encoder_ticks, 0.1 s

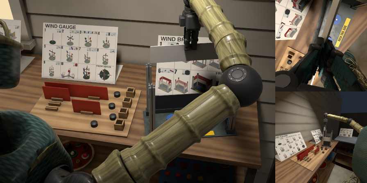R joints 120 38 76 78 112 101 -81, 829 -244 361, -1 -1 -100, -86 -51 1, 3. Torso joints 516. Base. Camera -322 -611 1040, 70 38 -61, 45 -89 -3
3419,2481,2915,2940,3326,3196,1127,3,516,0,0,2048

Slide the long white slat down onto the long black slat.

3416,2483,2913,2943,3325,3192,1128,0,516,0,0,2048
